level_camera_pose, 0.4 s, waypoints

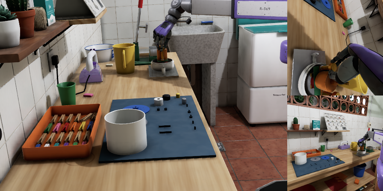R 76 369 1859, -15 96 23, -68 7 -73, 18, tips 14 30 122, 24 64 123, 6 63 123, -8 31 78, -18 32 70. Base. Camera 513, -2 32 95, 100 6 0
R519592715485596523432507427018t500500500i500500500m500500500r500500500l500500500 B500500500

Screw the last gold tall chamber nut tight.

R519592715506596527400507497002t503518494i499491498m499492497r500498493l503499493
